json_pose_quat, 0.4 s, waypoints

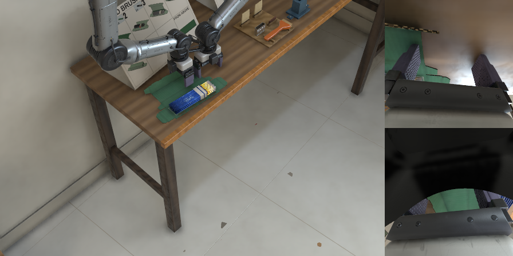R -49 29 33, 3 0 -100, 100 5 3, 83. L -39 150 13, 0 -1 -100, -1 100 -1, 93. Base. Camera 1086 -693 1378, -52 35 -78, 59 81 -3
{"right": {"position": [-0.049, 0.029, 0.033], "rotation": [0.011, 0.689, 0.724, 0.010], "gripper": 0.083}, "left": {"position": [-0.039, 0.150, 0.013], "rotation": [0.001, -0.003, 1.000, -0.004], "gripper": 0.093}, "base": [0.000, 0.000, 0.000]}

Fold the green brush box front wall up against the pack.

{"right": {"position": [-0.055, 0.027, 0.032], "rotation": [0.014, 0.690, 0.724, 0.012], "gripper": 0.030}, "left": {"position": [-0.038, 0.151, 0.002], "rotation": [0.002, 0.002, 1.000, 0.022], "gripper": 0.094}}
